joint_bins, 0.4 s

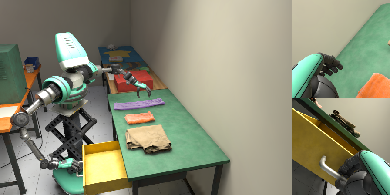R joints -44 67 -10 85 23 49 22, 278 -397 687, 47 32 -82, 68 46 57, 0, tips 15 43 123, 21 58 125, 4 58 125, -13 61 121, -28 59 109. L joints 76 64 -67 118 41 -75 65, 555 246 1009, 20 4 -98, -96 -17 -20, 76, tips 15 -1 125, 21 -92 126, 4 -92 126, -12 -92 122, -27 -92 108. Torso joints 257. Base. Camera 1115 -1423 1841, -28 86 -43, 95 31 1

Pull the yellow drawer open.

129 128 127 128 128 127 128 19 128 119 131 128 136 130 128 134 129 128 132 128 128 132 128 128 128 128 128 128 128 128 201 128 128 128 128 128 128 128 128 128 128 128 128 128 128 128 128 128 128 128
